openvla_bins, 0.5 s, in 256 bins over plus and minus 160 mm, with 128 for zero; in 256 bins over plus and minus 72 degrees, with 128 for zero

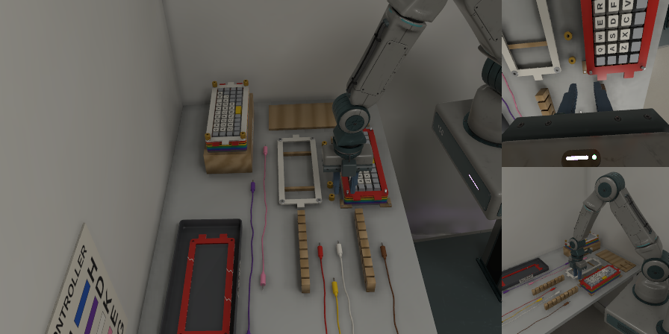R 227 51 1252, 6 75 66, 100 -3 -6, 28. Base. Camera 980, -7 -73 -68

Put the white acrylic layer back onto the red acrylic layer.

52 138 139 130 128 128 64 128 128 128
